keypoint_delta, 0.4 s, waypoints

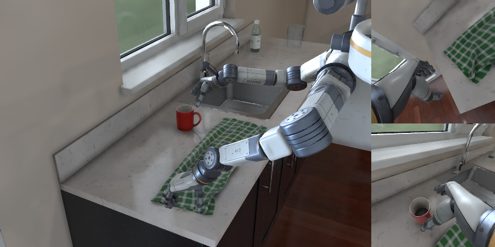R 29 694 1499, -56 83 -2, -11 -4 99, 96, tips 15 -12 123, 21 106 124, 4 106 125, -12 107 122, -28 104 102. L -12 737 862, 0 100 -1, 88 -1 -48, 60, tips 15 -9 124, 21 -84 126, 4 -84 125, -13 -85 122, -28 -87 110. Camera 1749, -1 48 88, 100 2 0

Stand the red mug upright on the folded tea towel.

R479508495461481512499491514t500500500i500500500m500500499r500500500l500500501 L500500500504500498496500502t500500500i500500500m500500500r500500500l499501500
